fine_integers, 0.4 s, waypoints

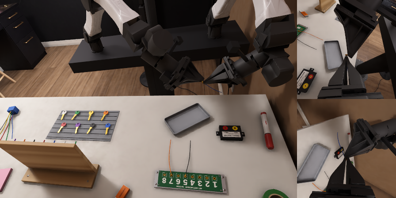R 454 176 153, 30 74 -61, 31 53 79, 2. L 464 195 143, -3 -80 -60, -90 -23 36, 1. Camera 933 93 561, -69 -14 -71, -5 99 -16
45447,17581,15274,6328,26298,13210,206,46362,19473,14280,19120,-12336,5805,87

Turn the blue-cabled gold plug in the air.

45427,17664,15308,6311,26293,13245,0,46496,19635,14261,19149,-12346,5895,1587
